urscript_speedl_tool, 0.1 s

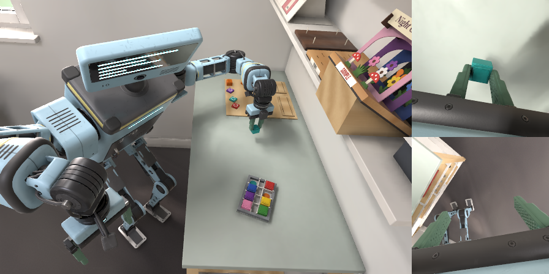R -197 585 259, 0 100 0, -63 0 -78, 110. L 268 769 873, 0 100 0, 94 0 35, 33. Base. Camera 856, 4 70 72, 100 -5 0

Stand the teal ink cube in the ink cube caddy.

speedl(in_tool([0.000, 0.000, 0.000, 0.00, 0.00, 0.00]), a=5) # right
rq_move(0) # right
speedl(in_tool([-0.227, -0.091, 0.003, 0.09, -0.01, 0.69]), a=5) # left
rq_move(255) # left
set_base([0.000, 0.000, 0.00])
